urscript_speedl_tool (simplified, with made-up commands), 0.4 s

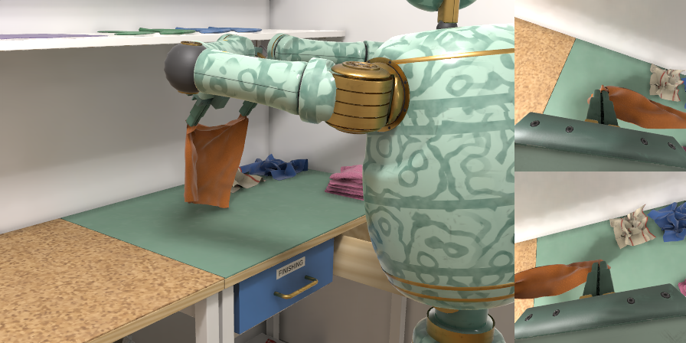R -31 241 1632, -49 77 42, 65 0 76, 2. L -155 243 1485, -50 79 35, 57 0 82, 2. Base. Camera 1312, 0 24 97, 100 0 0

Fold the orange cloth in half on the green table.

right: speedl(in_tool([-0.054, 0.001, 0.049, 0.00, -0.11, -0.01]), a=5)
right: rq_move(255)
left: speedl(in_tool([-0.055, -0.001, 0.048, -0.13, -0.03, 0.16]), a=5)
left: rq_move(255)
set_base([0.000, 0.000, 0.000])
